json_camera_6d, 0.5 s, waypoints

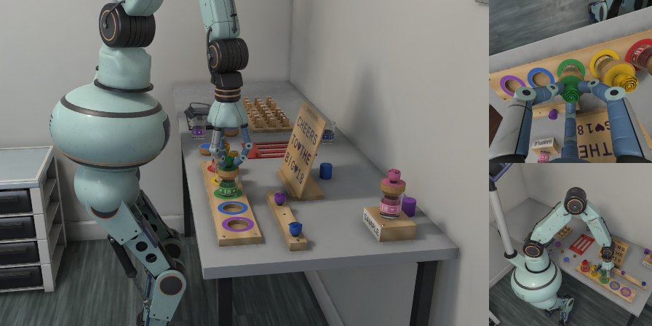R -39 -7 1342, -1 93 36, 58 -29 76, 25, tips 0 -19 145, 19 11 146, -17 10 146. Base. Camera 594, 1 -93 -37
{"arm": {"position": [-0.039, -0.007, 1.342], "rotation": [-0.813, -0.216, 0.541, 0.582, -0.292, 0.759], "gripper": 0.025, "thumb": [0.000, -0.019, 0.145], "index": [0.019, 0.011, 0.146], "middle": [-0.017, 0.010, 0.146]}, "base": [0.000, 0.000, 0.000]}

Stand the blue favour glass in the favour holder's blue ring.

{"arm": {"position": [-0.038, -0.030, 1.338], "rotation": [-0.813, -0.216, 0.541, 0.582, -0.292, 0.759], "gripper": 0.045, "thumb": [0.000, -0.034, 0.146], "index": [0.030, 0.018, 0.146], "middle": [-0.030, 0.017, 0.147]}, "base": [0.000, 0.000, 0.000]}
